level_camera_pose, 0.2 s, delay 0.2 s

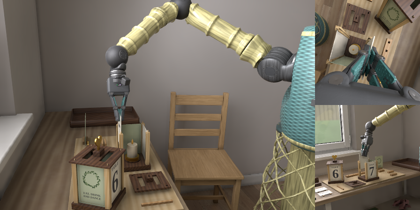R -134 314 960, 8 94 -33, -97 0 -25, 1. Base. Camera 1275, 1 26 96, 100 -3 0
R466578490508594467403500475001 B500500500

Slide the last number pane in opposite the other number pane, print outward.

R466591490508594467403499475000
